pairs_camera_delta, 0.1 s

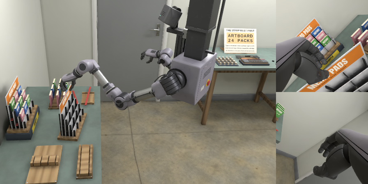R 57 -260 2255, -40 44 80, -79 -60 -6, 35, tips 15 23 125, 23 73 126, 5 71 125, -13 71 122, -33 72 110. L -453 -21 1786, -17 85 50, 98 22 -4, 14, tips 15 -32 124, 22 -62 125, 5 -61 125, -12 -62 122, -31 -63 110. Base. Camera 1189, 6 -87 -50

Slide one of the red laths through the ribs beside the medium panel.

R: position x=+0 y=+0 z=+0 grip=-6 thumb thumb_x=+0 thumb_y=+2 thumb_z=+0 index index_x=-1 index_y=-5 index_z=+0 middle middle_x=+0 middle_y=-3 middle_z=+0 ring ring_x=+0 ring_y=-3 ring_z=+0 little little_x=+1 little_y=-3 little_z=+0 | L: position x=+12 y=+0 z=-4 rotation rx=-1.0 ry=+0.7 rz=+2.2 grip=+1 thumb thumb_x=+0 thumb_y=+0 thumb_z=+0 index index_x=+0 index_y=-1 index_z=+0 middle middle_x=+0 middle_y=+0 middle_z=+0 ring ring_x=+0 ring_y=+0 ring_z=+0 little little_x=+0 little_y=+0 little_z=+0 | base forward=+0 left=+0 turn_left=+0.0
